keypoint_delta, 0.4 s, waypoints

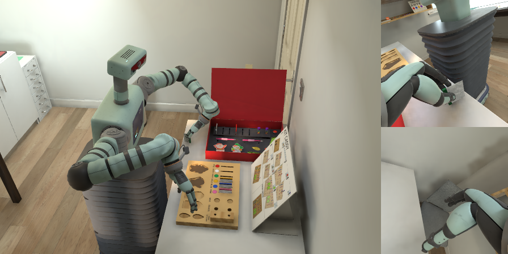R -50 916 830, 0 100 0, 53 0 -85, 81, tips 13 -10 103, 18 89 104, 3 90 105. L -58 1214 1575, -44 87 22, 45 0 89, 12, tips 13 -27 105, 18 -52 106, 3 -52 105. Base. Camera 1266, -2 59 81, 100 4 0

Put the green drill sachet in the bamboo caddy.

R500500500 L500500500495500489506500511t500491500i500510500m500508500 B500500500
